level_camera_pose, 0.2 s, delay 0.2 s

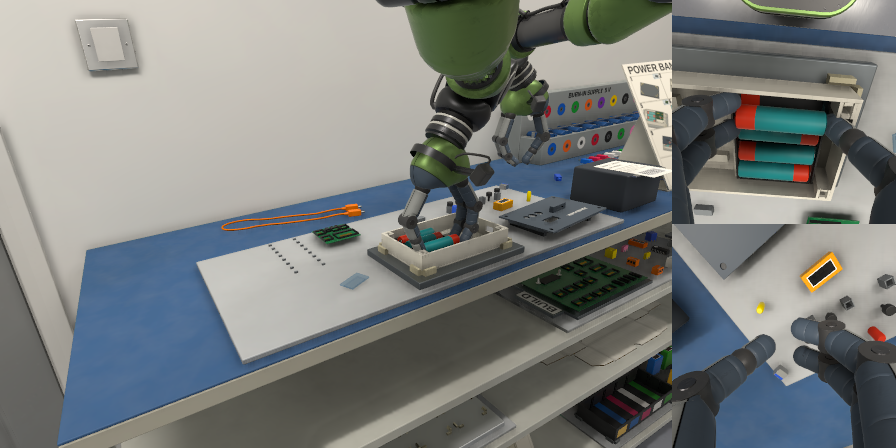R 367 203 842, 0 100 0, -100 0 -2, 12, tips 0 -15 145, 12 14 146, -12 14 146. L 138 254 566, 2 100 1, -89 2 -45, 59, tips 0 37 145, 12 -39 146, -12 -40 146. Base. Camera 308, -3 36 93, 100 7 0
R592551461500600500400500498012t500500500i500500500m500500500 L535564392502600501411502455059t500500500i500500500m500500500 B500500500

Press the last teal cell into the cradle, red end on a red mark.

Rt500499500 L535564392502600501411502454064t500503500i500497500m500497500
